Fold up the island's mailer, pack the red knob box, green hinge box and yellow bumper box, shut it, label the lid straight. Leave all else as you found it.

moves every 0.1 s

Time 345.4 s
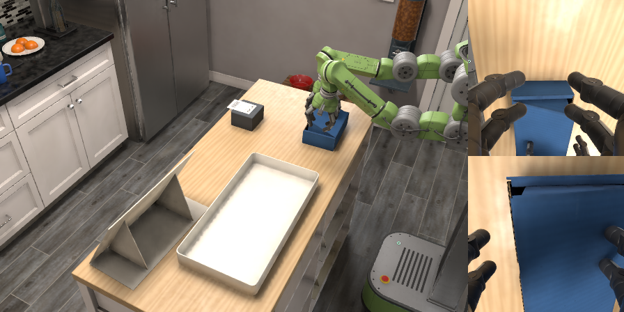C540 R593791677504600498590496456111t518438647i518565646m482564646r482438646e666728660 L579765617493598516409487540040t519528646i518472646m482472646r482528647e646736576

R498500502i500496501m500496501
Ri500495501
R498500501501499501500m500495501
R499501501501499502500i500495501m500496501
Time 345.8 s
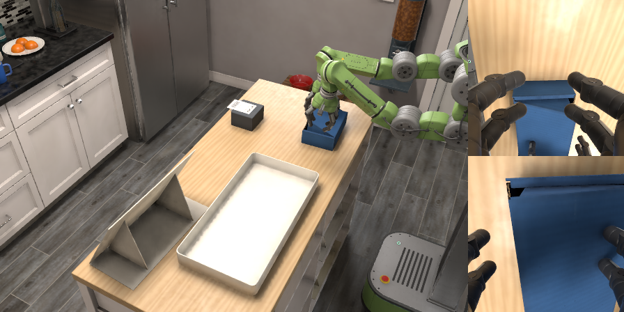C540 R592790677503600499590497457110t518438647i518563646m482563646r482438646e666728660 L579765617493598516409487540040t519528646i518472646m482472646r482528647e646736576

R499500501m500495501
hold
Ri500495502
Rm500495502
R501502500
R501506501501499502500
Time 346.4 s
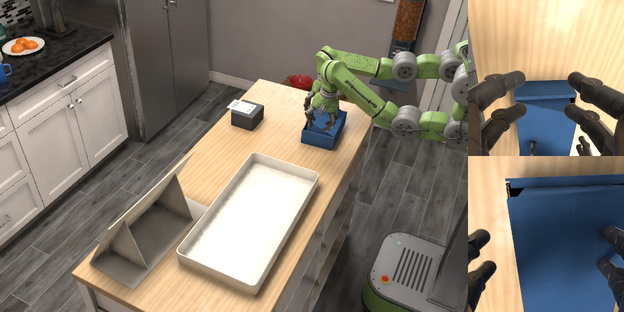C540 R592790677502600499590498457109t518438647i518563647m482563647r482438646e666728660 L579765617493598516409487540040t519528646i518472646m482472646r482528647e646736576

R500510501501498502500i500495501m500495501
R500512501501498502500
R500512501
R501510501
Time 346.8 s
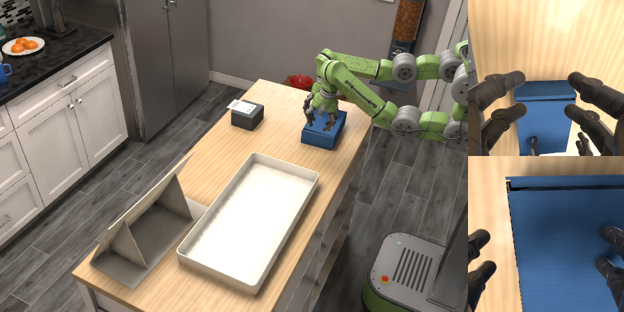C540 R591793677501600499591499459108t518438647i518562647m482561647r482438646e666729660 L579765617493598516409487540040t519528646i518472646m482472646r482528647e646736576

R501509501
hold
Ri500495501
hold
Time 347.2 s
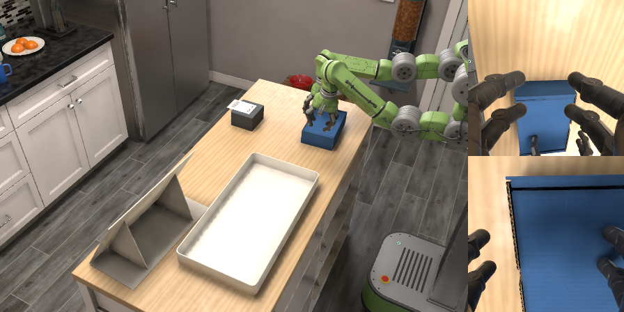C540 R591794678501600499591499459109t518438647i518563647m482562647r482438646e665729660 L579765617493598516409487540040t519528646i518472646m482472646r482528647e646736576

hold
R502492501
R504478502t500503500i500494500m500495500r500504500
R509465506t500508500i500493500m500493500r500510501
R518461510500499501500t500511500i500490499m500490499r500513500
